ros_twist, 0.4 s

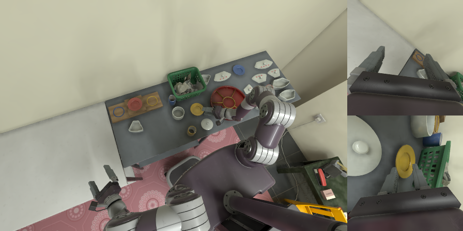R 403 -264 46, 69 45 -57, 47 31 82, 36. L 342 447 272, 95 13 -28, 22 -92 33, 94. Base. Camera 170 193 1092, 28 -22 -93, -53 -85 4

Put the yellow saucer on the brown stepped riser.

right_twist: {linear: {x: 0.039, y: 0.026, z: -0.032}, angular: {x: -0.01, y: 0.00, z: 0.01}}
right_gripper: {position: 0.036}
left_twist: {linear: {x: 0.000, y: -0.001, z: 0.000}, angular: {x: 0.00, y: 0.00, z: 0.00}}
left_gripper: {position: 0.094}
cmd_vel: {linear: {x: 0.000, y: 0.000}, angular: {z: 0.000}}
